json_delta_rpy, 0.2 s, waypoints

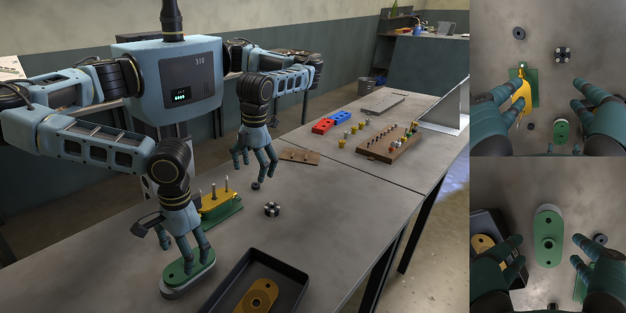R 451 -291 88, 0 0 -100, -100 2 0, 69, tips 19 -43 131, 19 43 131, -19 43 131, -19 -43 131. L 401 -21 150, 0 0 -100, 100 -2 0, 70, tips 19 43 130, 19 -43 130, -19 -43 130, -19 43 130. Base. Camera 834 -503 554, -63 60 -49, 70 72 -2

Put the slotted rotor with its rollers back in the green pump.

{"right": {"position": {"x": -0.1, "y": -0.3, "z": 0.0}, "rotation": {"roll": -0.1, "pitch": 0.0, "yaw": 0.0}, "thumb": {"thumb_x": 0.0, "thumb_y": -0.2, "thumb_z": 0.0}, "index": {"index_x": 0.0, "index_y": 0.1, "index_z": 0.0}, "middle": {"middle_x": 0.0, "middle_y": 0.1, "middle_z": 0.0}, "ring": {"ring_x": 0.0, "ring_y": -0.6, "ring_z": 0.0}}, "left": {"position": {"x": 33.1, "y": 32.2, "z": -22.6}, "rotation": {"roll": 0.2, "pitch": -0.1, "yaw": 0.1}, "thumb": {"thumb_x": 0.0, "thumb_y": 0.3, "thumb_z": 0.5}, "index": {"index_x": 0.0, "index_y": -0.1, "index_z": -0.1}, "middle": {"middle_x": 0.0, "middle_y": -0.1, "middle_z": -0.1}, "ring": {"ring_x": 0.0, "ring_y": 0.1, "ring_z": -0.1}}, "base": {"forward": -0.3, "left": 0.2, "turn_left": 0.0}}
